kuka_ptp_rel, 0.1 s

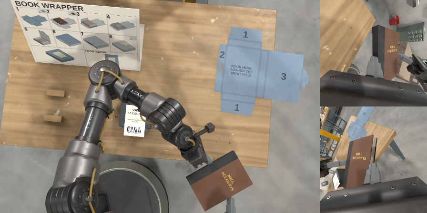R joints 56 11 -58 104 -67 -36 -55, 509 96 149, 30 67 -68, 54 -70 -47, 0. L joints 32 59 -28 130 -66 -15 -36, 467 249 148, 43 -56 -70, -1 -78 62, 0. Torso joints 805. Base. Camera 332 377 1270, 2 8 -100, 97 -23 0

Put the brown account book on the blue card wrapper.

R: GRIP(0.1)
SET_base({forward 0.0, left 0.0, turn_left -0.49})
